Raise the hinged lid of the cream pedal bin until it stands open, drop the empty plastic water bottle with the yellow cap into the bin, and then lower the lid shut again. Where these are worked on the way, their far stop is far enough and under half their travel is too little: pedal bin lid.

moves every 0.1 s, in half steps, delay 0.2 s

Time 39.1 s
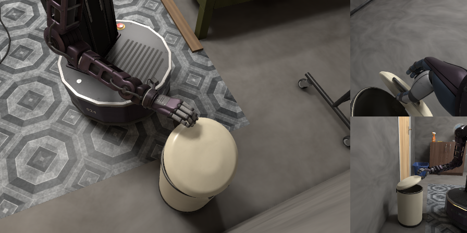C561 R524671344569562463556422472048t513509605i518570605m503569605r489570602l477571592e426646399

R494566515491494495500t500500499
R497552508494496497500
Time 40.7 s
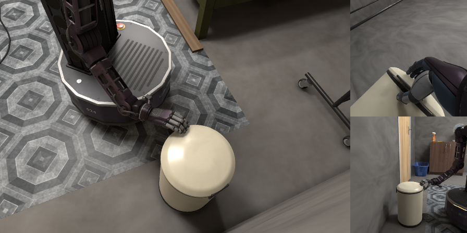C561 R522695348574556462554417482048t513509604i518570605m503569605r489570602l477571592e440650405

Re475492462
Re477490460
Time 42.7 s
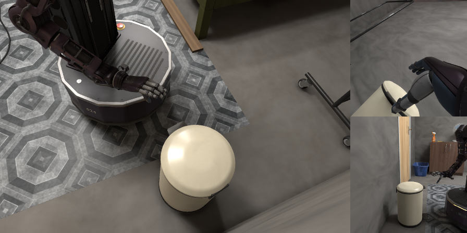C561 R499678369573556462554418482081t513489603i518589604m503589605r489590602l476588586e404634407

hold
hold
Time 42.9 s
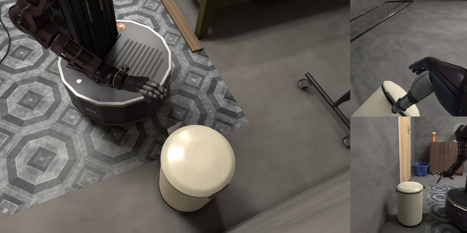C561 R500678369574556462554417482081t513489603i518589604m503589605r489590602l476588586e404634407

hold
hold
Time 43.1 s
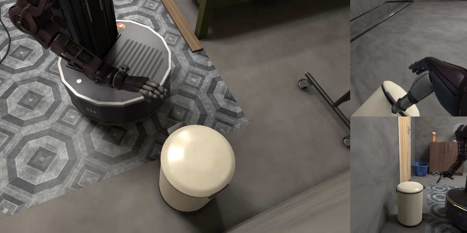C561 R500678369574556462554417482081t513489603i518589604m503589605r489590602l476588586e404634407

hold
hold
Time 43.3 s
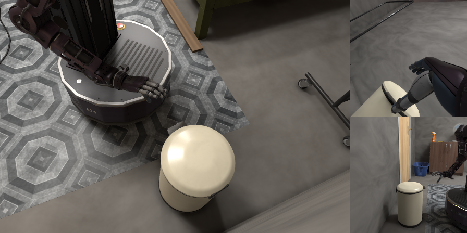C561 R500678369574556462554417482081t513489603i518589604m503589605r489590602l476588586e404634407

done
